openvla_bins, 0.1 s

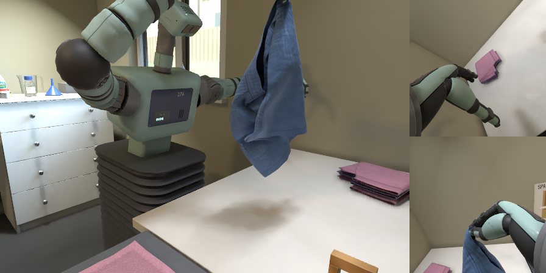R 156 -287 537, 80 38 47, 49 4 -87, 0, tips 14 34 105, 18 42 105, 3 40 107. L 344 -169 1051, -1 97 24, -73 -17 66, 81, tips 13 10 103, 18 -89 104, 3 -90 105. Base. Camera 366, 1 -97 -23

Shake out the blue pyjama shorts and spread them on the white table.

108 146 153 128 128 129 0 128 128 128 128 128 128 128 128 128 129 128 128 128 128 128 255 128 128 128 128 128 128 128 128 128 128 128 128
